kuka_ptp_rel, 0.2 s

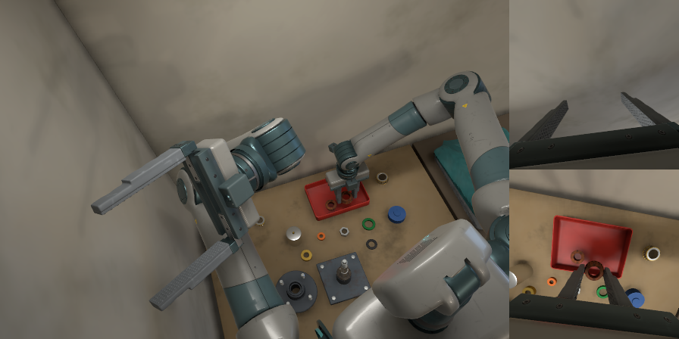R joints 83 34 -119 104 -105 60 -94, 543 -191 74, -1 0 -100, -19 -98 0, 46. L joints 91 0 -26 125 -111 -83 -166, 238 322 946, -36 88 30, -60 3 -80, 128. Torso joints 856. Camera -9 212 1379, 53 -12 -84, -45 -88 -16

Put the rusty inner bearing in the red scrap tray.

R: PTP_REL {A1 -2.11, A2 -0.34, A3 0.01, A4 -5.23, A5 0.94, A6 -2.17, A7 -4.97}
R: GRIP(36.2)
L: PTP_REL {A1 0.03, A2 -0.01, A3 0.00, A4 0.03, A5 0.01, A6 0.02, A7 -0.05}
